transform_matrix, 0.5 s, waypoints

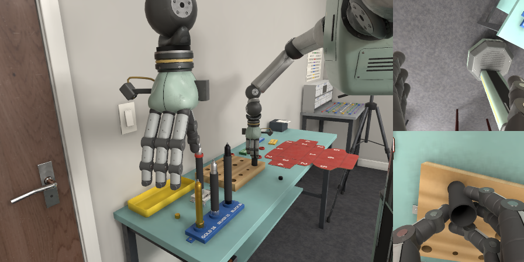R 385 -462 63, -1 1 -100, 3 100 1, 20, tips 0 -16 143, 23 15 147, 0 22 147, -23 -8 139. L 407 419 367, 0 0 -100, 0 -100 0, 126, tips 0 76 145, 23 -74 147, 0 -74 147, -23 -74 147. Base. Camera 241 795 524, 32 -91 -26, -95 -32 -4
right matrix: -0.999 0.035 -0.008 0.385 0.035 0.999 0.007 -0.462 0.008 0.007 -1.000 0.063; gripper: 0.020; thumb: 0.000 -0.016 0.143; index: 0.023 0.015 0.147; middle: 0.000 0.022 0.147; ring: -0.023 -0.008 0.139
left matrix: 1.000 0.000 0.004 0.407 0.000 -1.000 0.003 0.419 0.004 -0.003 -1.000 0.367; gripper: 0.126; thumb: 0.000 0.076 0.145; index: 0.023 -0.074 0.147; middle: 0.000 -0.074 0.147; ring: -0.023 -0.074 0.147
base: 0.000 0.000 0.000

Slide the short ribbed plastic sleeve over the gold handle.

right matrix: -0.999 0.036 -0.007 0.404 0.035 0.999 0.006 -0.432 0.007 0.006 -1.000 0.129; gripper: 0.005; thumb: 0.000 0.017 0.123; index: 0.023 -0.011 0.134; middle: 0.000 -0.006 0.135; ring: -0.023 -0.011 0.137
left matrix: 1.000 0.000 0.004 0.406 0.000 -1.000 0.003 0.418 0.004 -0.003 -1.000 0.368
